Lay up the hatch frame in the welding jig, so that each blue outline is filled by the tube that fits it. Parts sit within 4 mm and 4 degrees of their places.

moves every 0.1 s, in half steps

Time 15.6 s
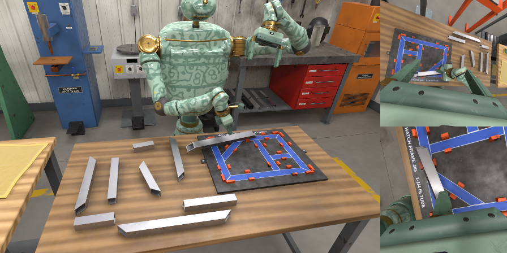C533 R555665489537593508520500402000e470640509 L577576487484583446403476491110e637569549

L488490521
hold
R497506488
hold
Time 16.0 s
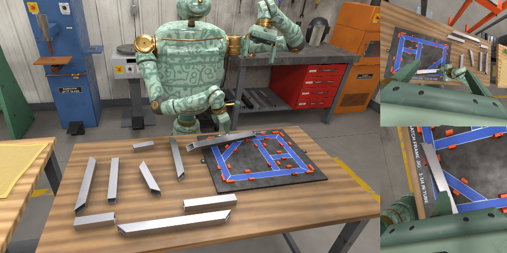C533 R552665491537592508522500402000e467640508 L574576490486583445403476489110e634569552

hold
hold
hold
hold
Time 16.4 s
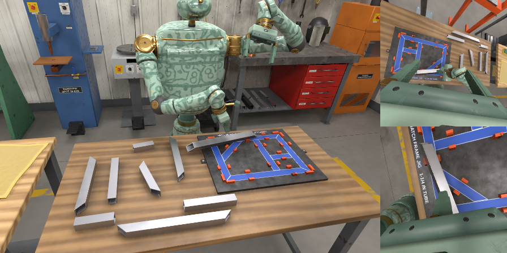C533 R553665492537592508522499402000e467640508 L574575491486582445403476489110e634569552

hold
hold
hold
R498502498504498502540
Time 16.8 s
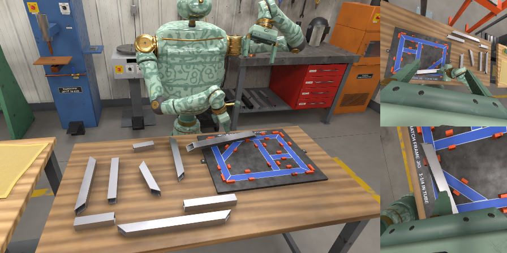C533 R553665492537592508522499402000e468640509 L575575491486582445403476489110e635569551

R496504496512494505540
R495506491525490511540
R491510489537486516515
R491510487540484518500
